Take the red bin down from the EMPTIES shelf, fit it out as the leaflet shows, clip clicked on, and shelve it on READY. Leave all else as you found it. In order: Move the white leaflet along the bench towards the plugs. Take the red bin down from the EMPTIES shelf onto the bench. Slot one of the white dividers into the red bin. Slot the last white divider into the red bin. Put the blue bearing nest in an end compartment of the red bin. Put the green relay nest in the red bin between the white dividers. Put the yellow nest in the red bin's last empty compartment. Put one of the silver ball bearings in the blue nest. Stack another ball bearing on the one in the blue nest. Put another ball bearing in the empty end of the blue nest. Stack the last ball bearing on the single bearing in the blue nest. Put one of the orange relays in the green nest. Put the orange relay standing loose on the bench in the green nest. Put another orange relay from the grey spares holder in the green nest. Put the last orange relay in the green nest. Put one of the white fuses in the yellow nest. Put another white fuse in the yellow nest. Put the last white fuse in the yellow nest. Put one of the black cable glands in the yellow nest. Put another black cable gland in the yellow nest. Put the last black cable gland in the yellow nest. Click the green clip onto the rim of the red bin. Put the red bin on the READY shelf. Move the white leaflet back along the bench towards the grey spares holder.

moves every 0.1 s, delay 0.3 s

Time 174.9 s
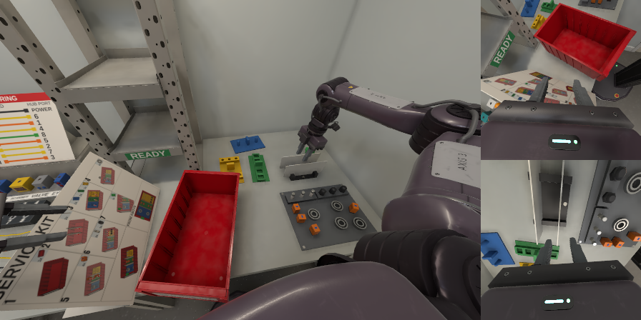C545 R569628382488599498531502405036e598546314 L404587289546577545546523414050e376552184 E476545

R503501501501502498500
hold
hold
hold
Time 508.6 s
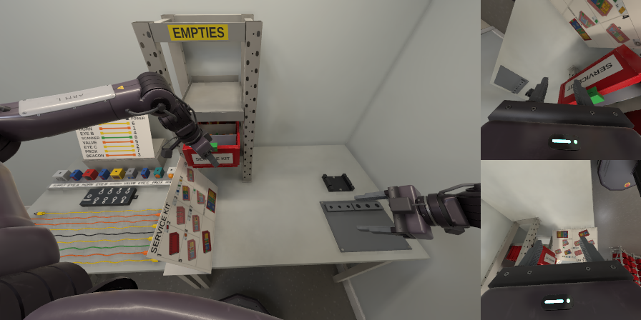C545 R583610306446576535473523407076e628556206 L471608354532593516433511574050e393537298 E513545

L449519474492473489500
L452522476491474488500
L460524479492477489500e493524447
L468524484493480490500e499521460
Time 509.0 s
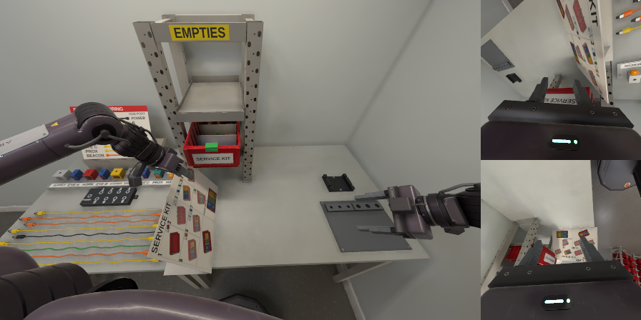C545 R583609306446577535473524407076e629556207 L448615343540589522413530539050e375552273 E513545

L480520489494485493500e501513476
L490514494497491496500e501505488
L495509496498495498500e500501494
L498503499499497499500
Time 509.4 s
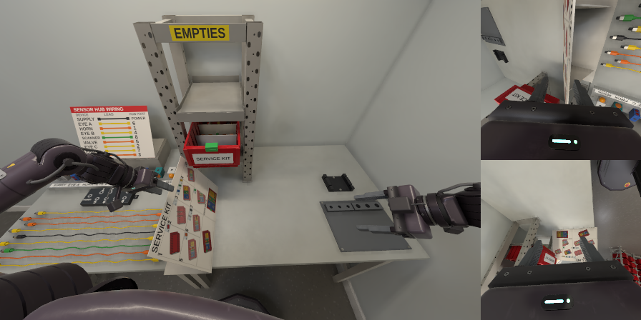C545 R583610307446577535473524407076e629556207 L431626335547584526412547504050e371564249 E513545

L499501499
hold
hold
hold
